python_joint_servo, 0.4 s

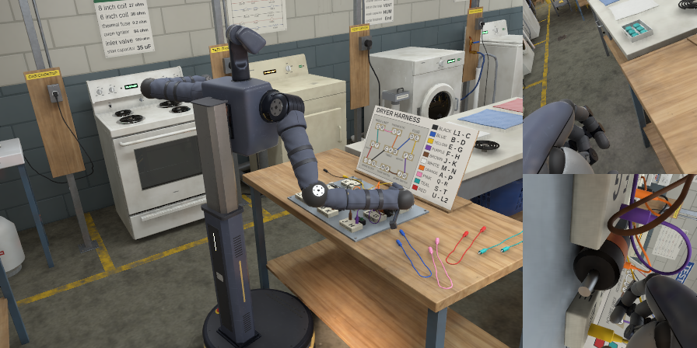R joints -19 35 35 78 111 -73 -163, 408 -509 40, 89 -2 -46, 4 100 4, 14, tips 16 26 107, 17 66 108, 6 44 67, -10 41 58, -21 39 53. L joints 79 121 -84 123 120 -51 -12, 319 432 271, -6 -33 -94, -99 17 0, 13, tips 17 -27 106, 18 -67 108, 6 -44 74, -10 -40 66, -21 -39 60. Torso joints 817. Base. Camera -1025 -1407 865, 58 72 -38, 75 -65 -8
right.servo_j([-0.340, 0.606, 0.608, 1.363, 1.932, -1.271, -2.841])
right.gripper.move(0.014)
right.move_thumb(0.016, 0.026, 0.107)
right.move_index(0.017, 0.066, 0.108)
right.move_middle(0.006, 0.044, 0.067)
right.move_ring(-0.010, 0.041, 0.058)
right.move_little(-0.021, 0.039, 0.053)
left.servo_j([1.387, 2.109, -1.469, 2.140, 2.086, -0.889, -0.207])
left.gripper.move(0.013)
left.move_thumb(0.017, -0.027, 0.106)
left.move_index(0.018, -0.067, 0.108)
left.move_middle(0.006, -0.044, 0.074)
left.move_ring(-0.010, -0.040, 0.066)
left.move_little(-0.021, -0.039, 0.060)
torso.move(0.817)
base.move(0.000, 0.000, 0.000)

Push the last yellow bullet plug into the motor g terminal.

right.servo_j([-0.342, 0.606, 0.610, 1.367, 1.933, -1.271, -2.838])
right.move_thumb(0.017, 0.027, 0.106)
right.move_index(0.017, 0.067, 0.108)
right.move_middle(0.006, 0.043, 0.073)
right.move_ring(-0.010, 0.040, 0.063)
right.move_little(-0.021, 0.039, 0.058)
left.servo_j([1.387, 2.109, -1.470, 2.140, 2.085, -0.889, -0.208])
left.move_ring(-0.010, -0.040, 0.065)
left.move_little(-0.021, -0.039, 0.059)
